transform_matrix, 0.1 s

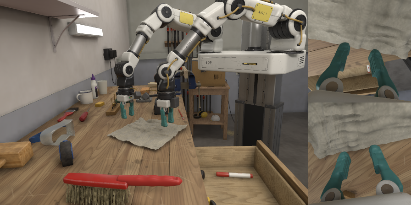R 540 -263 948, 0 0 -100, 97 24 0, 32. L 491 -66 947, 0 0 -100, -97 -24 0, 32. Camera 1056 519 1238, -63 -73 -25, -75 66 -5
right matrix: -0.241 0.971 -0.001 0.540 0.971 0.241 -0.003 -0.263 -0.002 -0.002 -1.000 0.948; gripper: 0.032
left matrix: 0.242 -0.970 -0.004 0.491 -0.970 -0.242 0.000 -0.066 -0.001 0.004 -1.000 0.947; gripper: 0.032

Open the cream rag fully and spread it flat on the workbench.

right matrix: -0.245 0.969 -0.003 0.540 0.969 0.245 -0.002 -0.263 -0.001 -0.003 -1.000 0.947
left matrix: 0.242 -0.970 -0.005 0.491 -0.970 -0.242 0.000 -0.066 -0.001 0.005 -1.000 0.947
